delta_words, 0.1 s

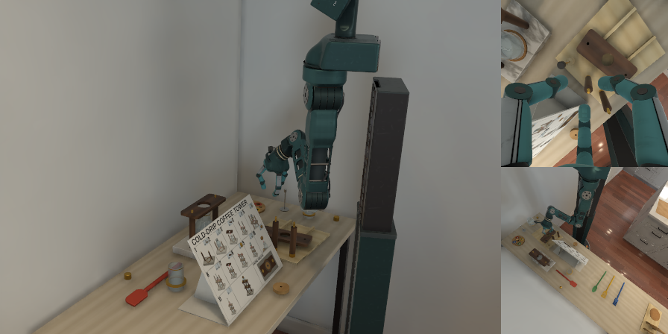R 111 834 1994, -8 98 20, 96 13 -26, 46, tips 0 -34 153, 26 15 153, -26 15 152. Base. Camera 1094, 1 35 94, 100 -3 0

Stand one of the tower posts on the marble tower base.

R right 41 down 17 near 33 tipnear 5 tipright 3 close 4t500502499i498499499m502499499
